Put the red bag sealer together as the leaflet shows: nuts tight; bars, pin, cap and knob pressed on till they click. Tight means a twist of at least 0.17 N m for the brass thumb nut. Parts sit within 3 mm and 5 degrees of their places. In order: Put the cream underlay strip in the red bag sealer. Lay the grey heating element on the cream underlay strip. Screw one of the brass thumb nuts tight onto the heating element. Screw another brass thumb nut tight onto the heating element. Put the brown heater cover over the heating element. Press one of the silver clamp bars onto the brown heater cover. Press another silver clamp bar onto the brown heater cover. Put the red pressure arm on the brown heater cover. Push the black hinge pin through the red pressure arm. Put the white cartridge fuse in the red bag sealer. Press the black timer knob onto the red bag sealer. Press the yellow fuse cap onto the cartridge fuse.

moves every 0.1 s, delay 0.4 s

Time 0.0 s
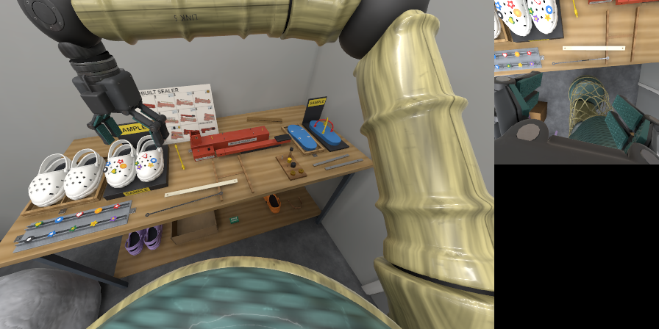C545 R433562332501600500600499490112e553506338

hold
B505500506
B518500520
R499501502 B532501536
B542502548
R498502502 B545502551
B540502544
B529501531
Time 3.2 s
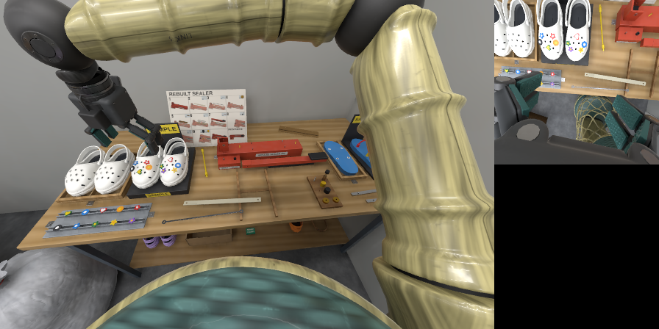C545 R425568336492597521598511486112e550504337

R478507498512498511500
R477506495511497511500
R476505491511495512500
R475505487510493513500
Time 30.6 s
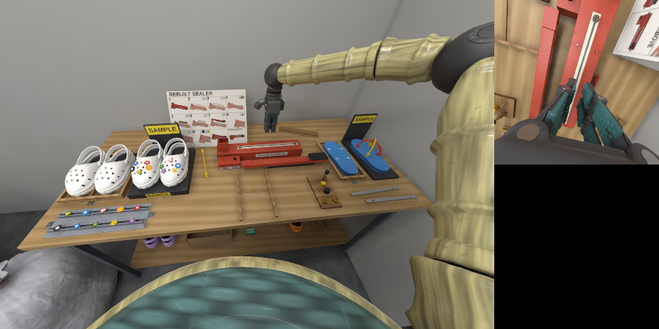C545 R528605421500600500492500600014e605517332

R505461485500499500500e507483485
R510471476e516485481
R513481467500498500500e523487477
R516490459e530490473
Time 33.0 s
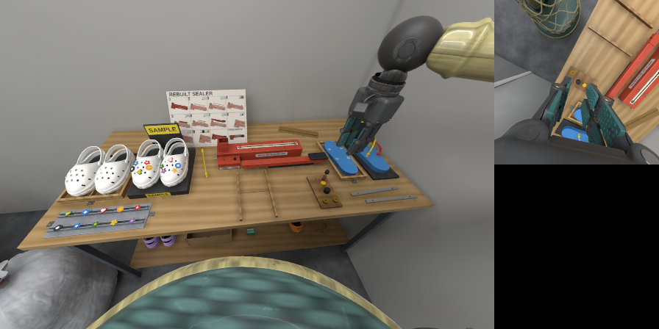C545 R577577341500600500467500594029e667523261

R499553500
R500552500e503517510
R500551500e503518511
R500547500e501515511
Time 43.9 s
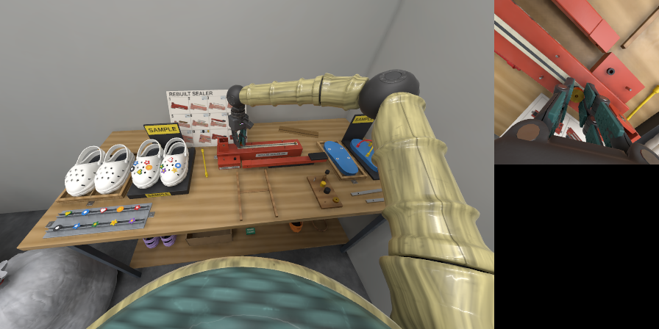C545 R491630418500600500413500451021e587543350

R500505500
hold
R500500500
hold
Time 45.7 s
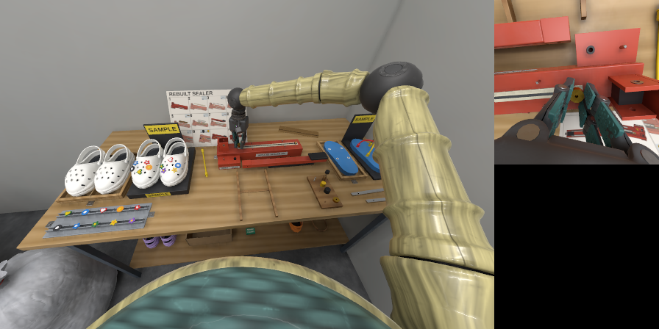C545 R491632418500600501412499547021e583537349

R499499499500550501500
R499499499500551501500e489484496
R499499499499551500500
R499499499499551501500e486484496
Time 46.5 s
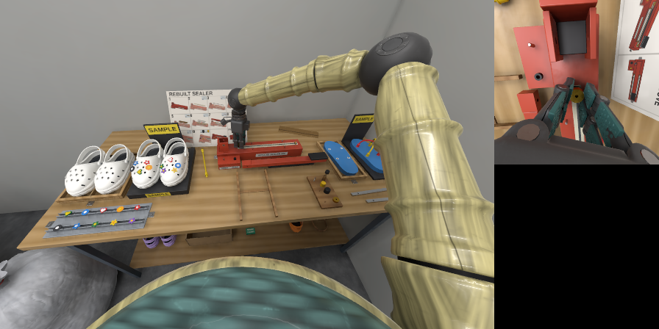C545 R491632418499600501545500589021e574523346

R498499499500551501500e479482493
R498499499500550500500
R498499499500550501500e476484492
R498499499500551501500
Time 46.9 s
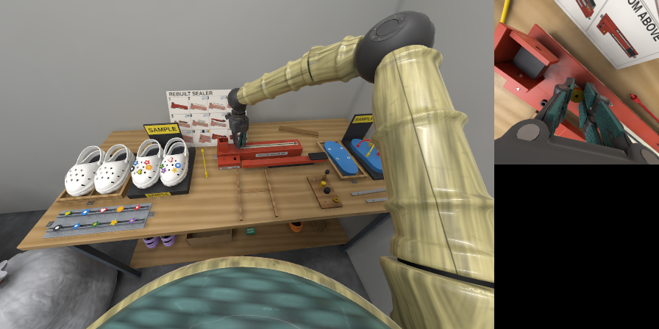C545 R491632418499600501595500531021e566515343

R498499499500551501500e474485491
R498499499499551501500
R497499499499551501500
R497499499500551500500e469488490
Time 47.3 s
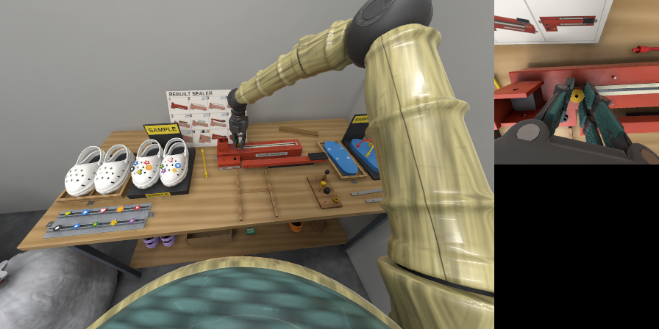C545 R491632418500600501594501465021e559509341

R497499498500550500500
R497499499500548501500
R497499499500539501500
R497499499500527500510e484497494
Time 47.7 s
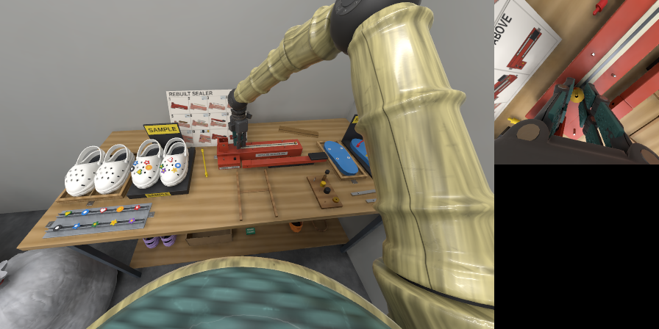C545 R491632418500600501533501406021e543502336

hold
R499499499500497500500
R501500500500478500500
R501500500500461500500
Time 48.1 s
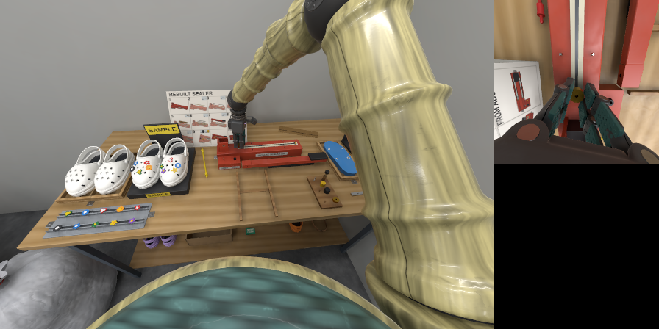C545 R492632418500600501469501405021e533499332

R500500500500451500500e531508511
R500500500500448499500
R500500500500448499500e532513511
R500500500500448500500
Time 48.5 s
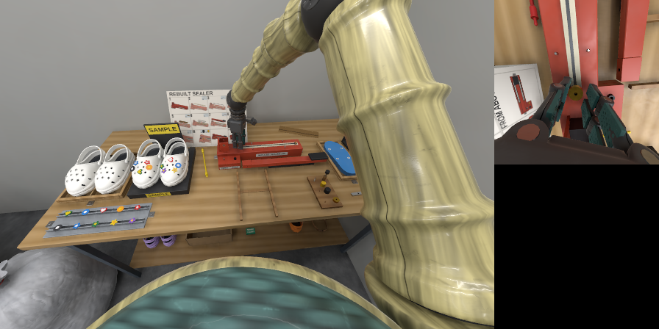C545 R491632418500600501477501403031e535500333

R501500500500449500500
R500500500500449500500e528516510
R499500499500448499500
R500500500500448499500e526518509
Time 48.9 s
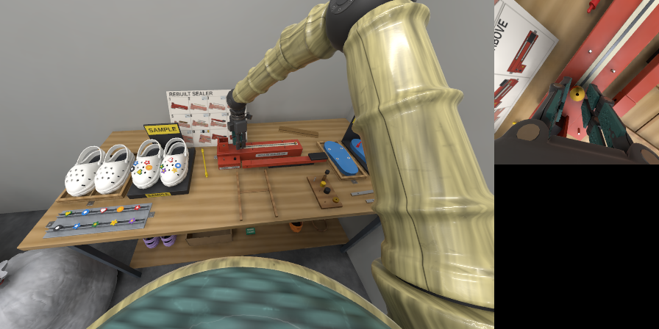C545 R491632418500600501560501420031e552506338

R500500500500448500500
R500501500500448500500e523519508
R500500500500448500500
R500500500500448500500e519519507
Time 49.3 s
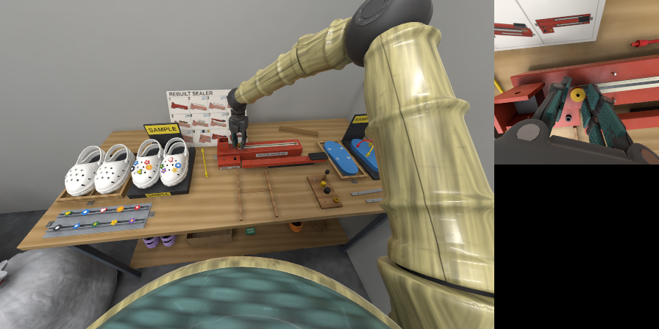C545 R491632417500600501599500486031e563513342

R500500500501448499500
R500500500501448499500e516518505
R499500499500448500500
R500500500500448500500e514519505
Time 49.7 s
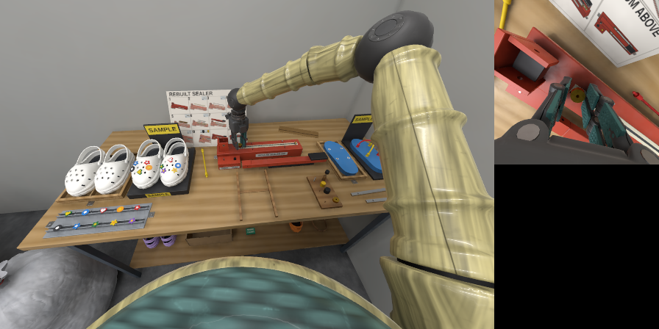C545 R491632418499600501579500561031e573521345

R500500500500448499500
R500500499500448499500e510516504
R500500500500448500500
R500501500500448500500e509517504
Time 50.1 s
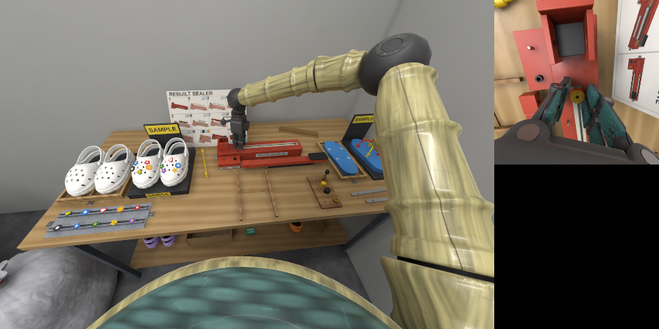C545 R491632418499600501511499599031e579529347

R500500500500448499500
R500500499500448499500e507514503
R500500500500448500500
R500500500500448500500e507514502
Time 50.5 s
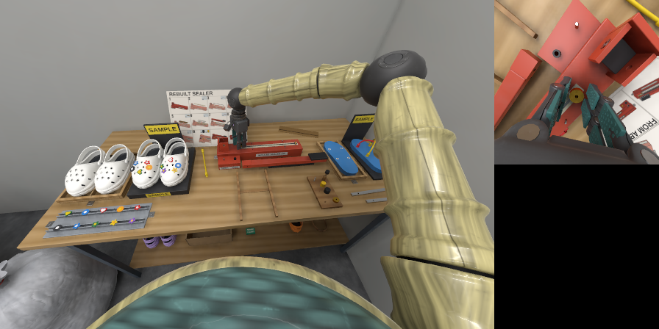C545 R491632418499600500437499577031e583536349

R500500500501448500500
R499500499500450499500e505513502
R500500500500460499500
R500501500500473500500
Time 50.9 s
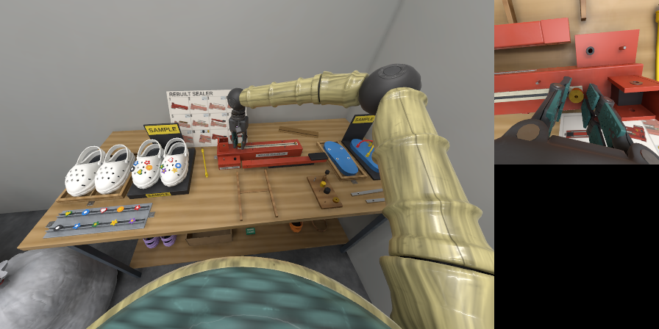C545 R491632418500600500400500509031e586542350

R500499500500486500500
hold
hold
R499500500500500500500
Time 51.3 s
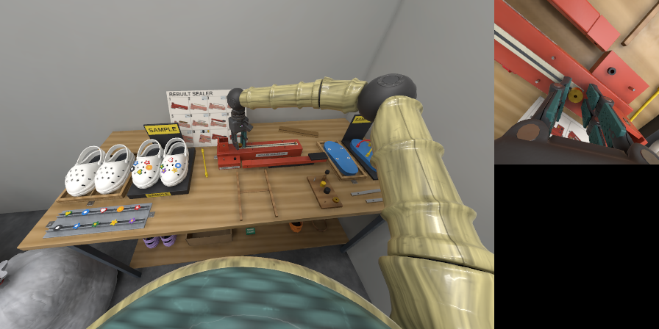C545 R491632418500600501416501445031e588546350

R500500500500503500486
R500500499500522500500e500497499
R500500500500541501500
R499500500500549501500e496489498
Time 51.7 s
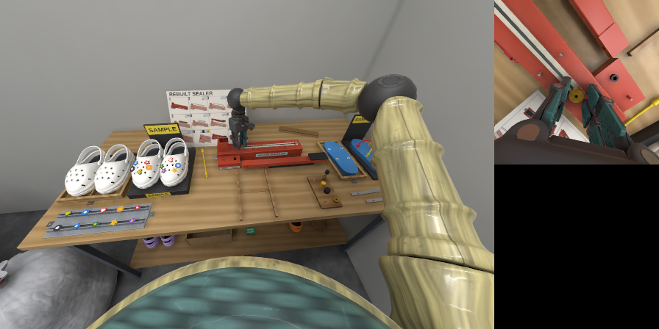C545 R491632418500600501421501439031e588546351

R499500500500551500500e495489498
R499500499500551500500
R500500499500551500500e494488498
R499499499500551500500
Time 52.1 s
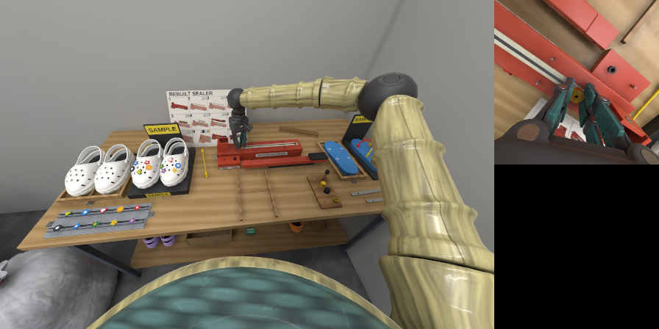C545 R491632418500600501403500476021e586543350

R500499499500551500500e493486497
R499499499500551500500
R499499499500551500500e491486497
R499499499500551500500
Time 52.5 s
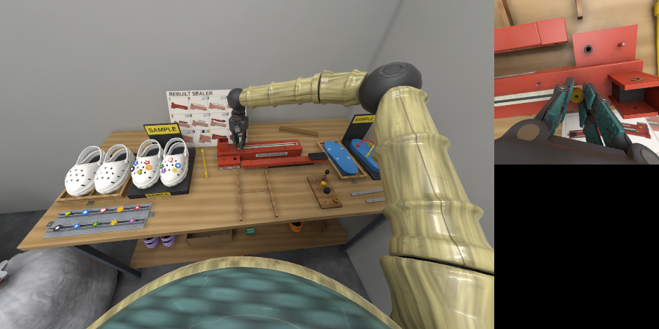C545 R491632418500600501414500551021e583537349

R499499499500551500500e490484496
R499499499501551500500
R499499499501551500500e488483495
R499499499500551500500
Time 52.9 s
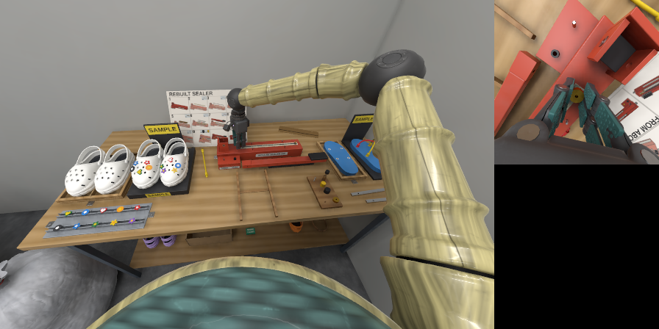C545 R491632418500600500466500594021e581533348

R499499499500551501500e486484495
R499499499500551501500
R499499499500550500500e483482493
R499499499500551500500
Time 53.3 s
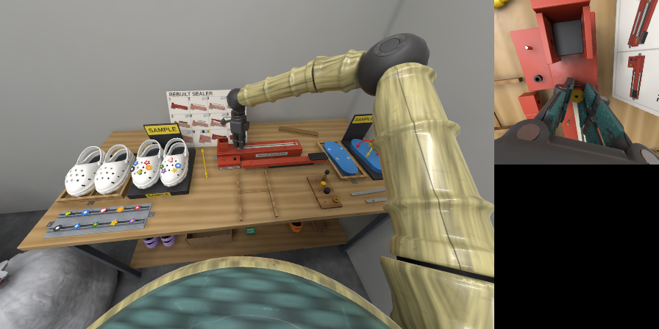C545 R491632418501600501550499587021e574524346

R498499499500551500500e480483493
R498499499500551500500
R498499499500551501500
R498499499500551500500e476483491
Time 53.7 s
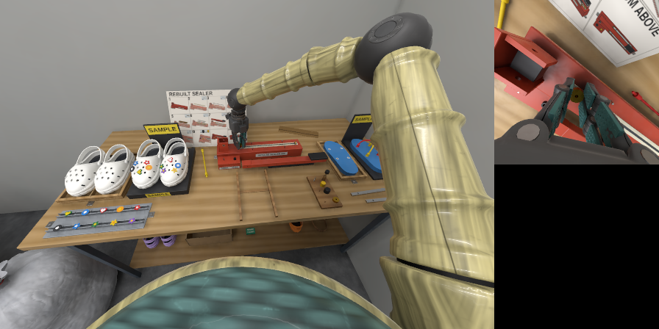C545 R491632418500600501596500527021e566516343

R498499499500550500500
R498499499500550501500
R498499498500551501500e472486489
R497499498500551500500
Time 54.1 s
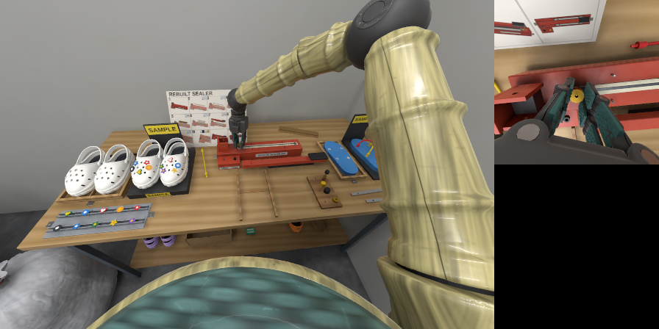C545 R491632418500600501587500451021e557509340

R497499498500549500500e471490490
R497499499500539500500
R497499499500526500510
hold
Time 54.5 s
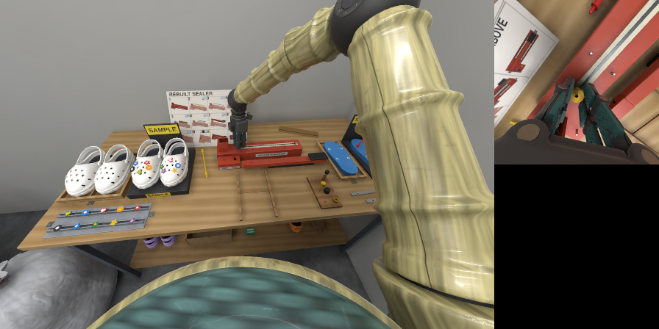C545 R491632418500600501528501404021e544503336

R499499499500498500500
R501500500500479500500
R501500500500461500500e526508509
R500500500500452500500
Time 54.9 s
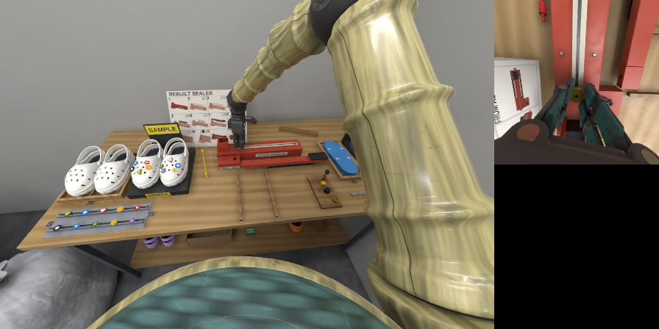C545 R491632418500600501477501403031e536500334

R501500500500450500500
R500500500500450499500e530514511
R500500500500449499500
R501500500500449500500
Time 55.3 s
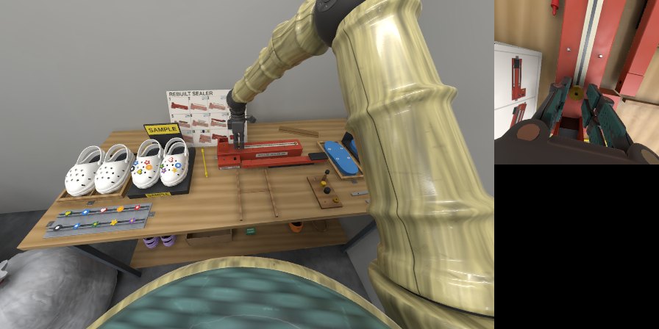C545 R491632418500600501508501400031e542502335

R500500500500449500500e525516509
R500500500500450499500
R500500500500450499500e522519509
R499500499499449500500
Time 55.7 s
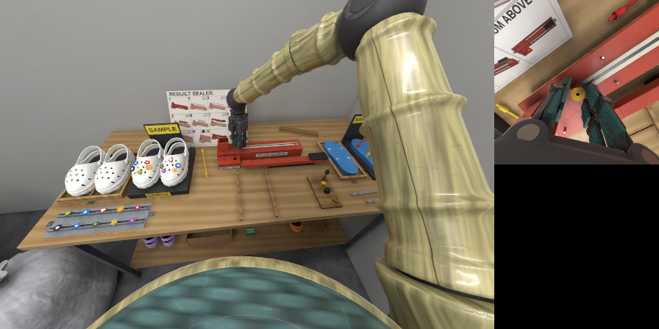C545 R491632418500600501581500442031e558509340

R501500500499449500500
R500500500500449500500e518518507
R499500500500450500500
R500501500500450499500e515517505
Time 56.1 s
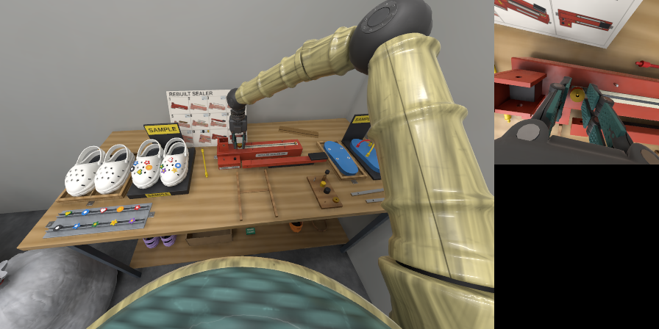C545 R491632417500600501599499515031e568517344

R500501499500449499500
R500500500500449500500e514517504
R500500500500449500500
R500500500500449500500e512516504
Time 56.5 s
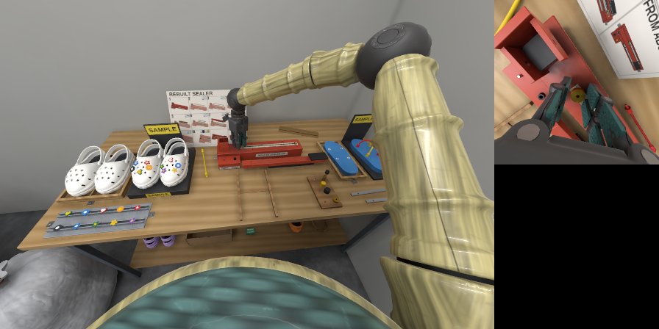C545 R491632418500600500567500574031e573523346

R500500500500449500500
R500500500500449500500e510515503
R500500499500449499500e509516503
R500500500500450499500
